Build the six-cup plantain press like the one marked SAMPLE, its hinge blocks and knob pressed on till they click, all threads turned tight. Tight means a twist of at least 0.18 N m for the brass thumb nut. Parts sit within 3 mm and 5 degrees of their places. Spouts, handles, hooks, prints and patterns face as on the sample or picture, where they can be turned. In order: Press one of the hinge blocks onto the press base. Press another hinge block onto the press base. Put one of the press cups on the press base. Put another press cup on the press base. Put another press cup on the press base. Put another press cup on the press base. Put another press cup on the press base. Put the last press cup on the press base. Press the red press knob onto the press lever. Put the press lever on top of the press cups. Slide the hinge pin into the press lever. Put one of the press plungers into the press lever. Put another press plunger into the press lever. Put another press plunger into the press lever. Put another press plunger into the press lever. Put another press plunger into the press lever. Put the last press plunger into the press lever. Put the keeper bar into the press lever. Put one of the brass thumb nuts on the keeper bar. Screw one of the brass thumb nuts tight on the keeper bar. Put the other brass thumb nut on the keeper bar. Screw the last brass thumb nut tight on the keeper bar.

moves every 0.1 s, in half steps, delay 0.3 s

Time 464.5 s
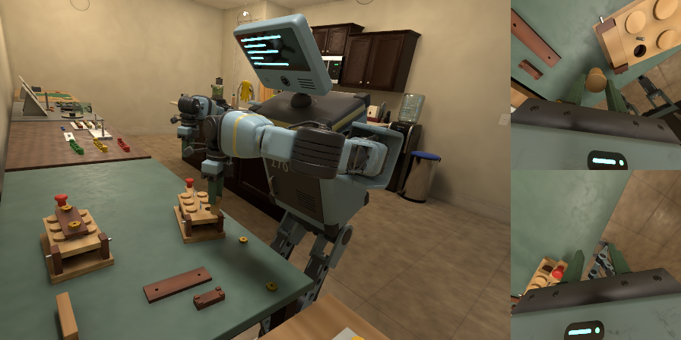C518 R434587547499600500524500597045e466548616 L479587441499600500525500597037e535530388

L483508559
L491544531502498502500
L495564512
L500568502500500500500
L500558500
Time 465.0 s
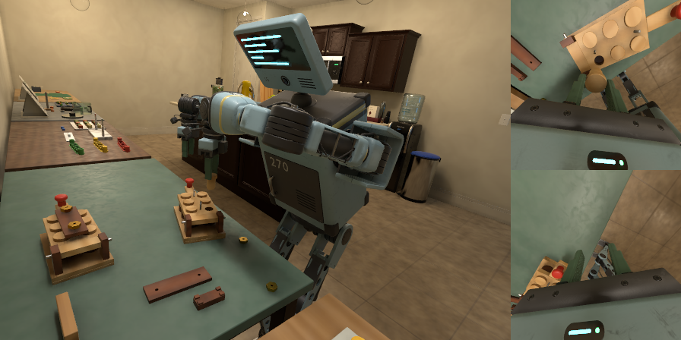C518 R434588548499600500524500597045e466548616 L473579464500600500523500597037e522525406

L500544500
L502526498
L500508498
hold
hold
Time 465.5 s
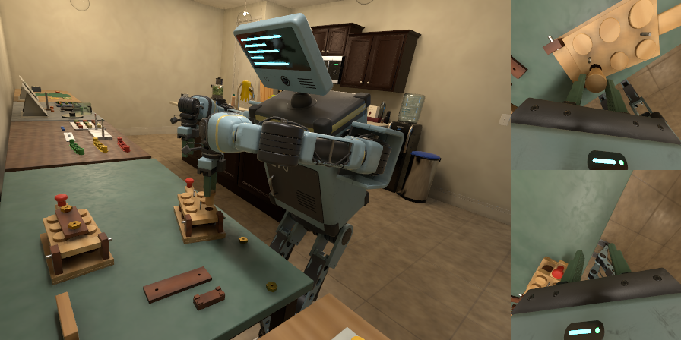C518 R434587547499600500524500597045e467548616 L472594466499600500523500597037e520534406

hold
L500504500
L500508500
L500510502
L500510500
L500510500
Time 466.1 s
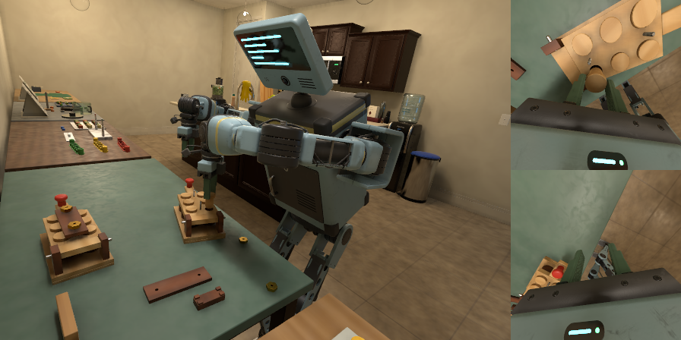C518 R434587548499600500524500597045e467548616 L472597466499600500523500597037e520534406

L500508500
hold
hold
L500500500
hold
